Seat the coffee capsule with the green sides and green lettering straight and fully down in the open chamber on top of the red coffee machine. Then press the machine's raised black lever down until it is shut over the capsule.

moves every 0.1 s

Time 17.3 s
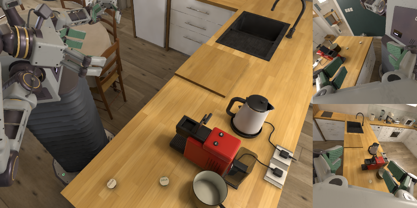C551 R461584361569553550555507417112e386644309 L439633496491553415401501512112e393675594

R498498501 L498499501
R502502502500501500500
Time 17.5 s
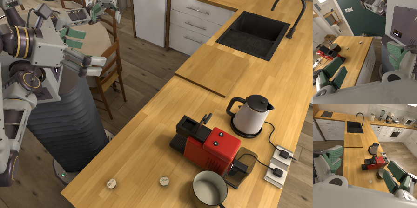C551 R461584361569553550555507417112e386644309 L439633496491553415401501512112e393675594

R508509505500502500500
R516518507500503501500
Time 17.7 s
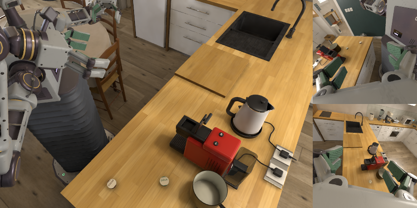C551 R464587362570553549553507416112e387645309 L438633496491553416401501512112e393675594

R524527508499506502500
R529534509499508503500
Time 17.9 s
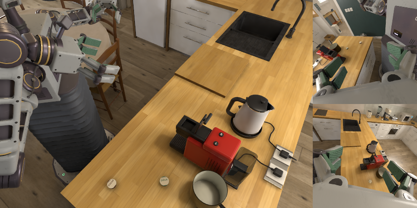C551 R470594364571555545549508413112e389648310 L439633496491553416401501512112e393675594

R530537508500509503500
R529539506500510503500
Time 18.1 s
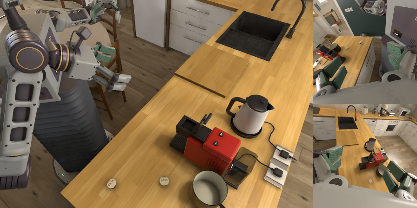C551 R476600365572556541544509411112e391653310 L439633497491553416401501512112e393675594

R528541504499512504500
R526541502499513504500
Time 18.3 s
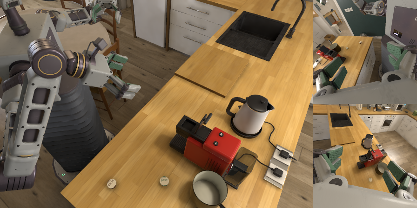C551 R484612365574559532533510406112e393657311 L439633496491553416401501512112e393675594

R524542500499513504500
R523543498499513504500
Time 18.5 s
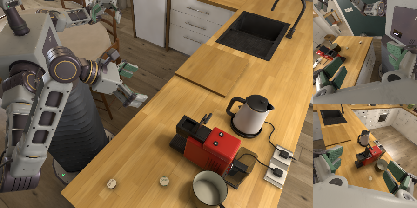C551 R490622365575562525524510403112e393661312 L439633497491553416401501512112e393675594

R522544496499514504500
R521545495499515505500
